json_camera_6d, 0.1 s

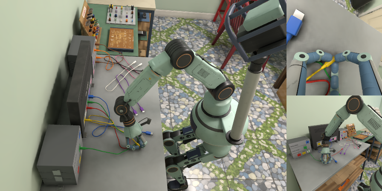R -14 260 1291, 33 84 43, -20 50 -84, 8, tips 0 -14 132, 9 5 133, -11 8 133. Base. Camera 1123, 9 -68 -73
{"arm": {"position": [-0.014, 0.260, 1.291], "rotation": [0.923, -0.191, -0.333, -0.200, 0.503, -0.841], "gripper": 0.008, "thumb": [0.000, -0.014, 0.132], "index": [0.009, 0.005, 0.133], "middle": [-0.011, 0.008, 0.133]}, "base": [0.000, 0.000, 0.000]}

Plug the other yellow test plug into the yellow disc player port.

{"arm": {"position": [-0.014, 0.260, 1.292], "rotation": [0.922, -0.193, -0.335, -0.201, 0.503, -0.840], "gripper": 0.000, "thumb": [0.000, -0.010, 0.130], "index": [0.005, 0.003, 0.129], "middle": [-0.006, 0.004, 0.129]}, "base": [0.000, 0.000, 0.000]}
